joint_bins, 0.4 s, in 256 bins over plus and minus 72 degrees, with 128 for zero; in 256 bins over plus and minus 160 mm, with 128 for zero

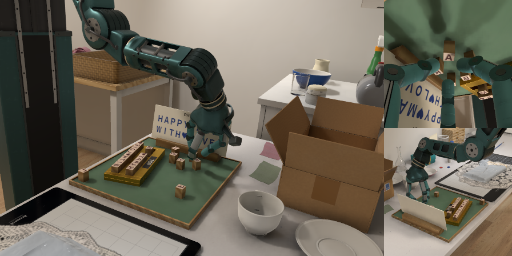R joints -10 23 63 34 -75 143, 457 151 60, -38 10 -92, -63 -76 18, 27, tips 0 -21 152, 19 11 152, -19 11 152. Torso joints 753. Base. Camera 923 -443 399, -60 72 -35, 75 65 8

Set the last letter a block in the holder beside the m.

123 110 157 127 134 98 47 128 128 128 128 128 128 128 128 128 128 128 128 128
